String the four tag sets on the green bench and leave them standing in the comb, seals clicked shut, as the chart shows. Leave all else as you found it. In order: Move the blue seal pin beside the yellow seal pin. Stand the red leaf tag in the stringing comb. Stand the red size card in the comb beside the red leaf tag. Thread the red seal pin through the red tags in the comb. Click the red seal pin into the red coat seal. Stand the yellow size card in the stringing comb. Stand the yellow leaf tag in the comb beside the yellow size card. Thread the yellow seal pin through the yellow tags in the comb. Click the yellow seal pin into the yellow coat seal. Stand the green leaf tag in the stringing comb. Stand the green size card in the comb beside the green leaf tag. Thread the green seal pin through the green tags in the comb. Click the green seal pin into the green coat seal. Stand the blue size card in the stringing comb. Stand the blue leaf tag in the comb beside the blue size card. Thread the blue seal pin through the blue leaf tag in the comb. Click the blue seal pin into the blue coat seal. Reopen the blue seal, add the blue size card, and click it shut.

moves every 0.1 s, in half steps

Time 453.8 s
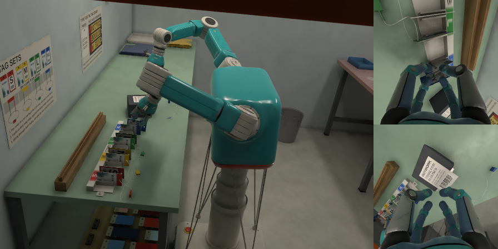C528 R467651653478596483598521495024t500481623i519500623m500519623r481500623e533596708 L459673581455588515421468448024t500518623i518500623m500481623r481500623e482597507

L504432392486550487500
L504432392485550485500
L504430392483550485500
L504438401486546487500
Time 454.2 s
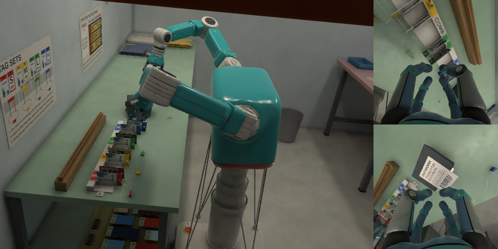C528 R467651652478596483598521495024t500481623i519500623m500519623r481500623e533596708 L461659557471594519405474485024t500518623i518500623m500481623r481500623e490592478

L503452425489536489500
L502468454492524492500
L502484480
hold
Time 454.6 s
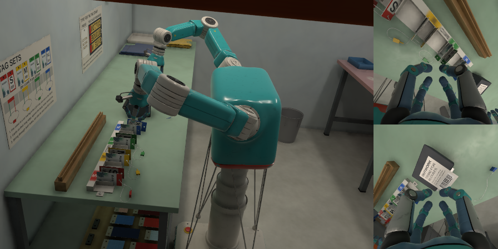C528 R467651652478596483598521495024t500481623i519500623m500519623r481500623e533596708 L461652545481596519402480504024t500518623i518500623m500481623r481500623e495593468

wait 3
L500498500
hold
L500496500
hold
hold
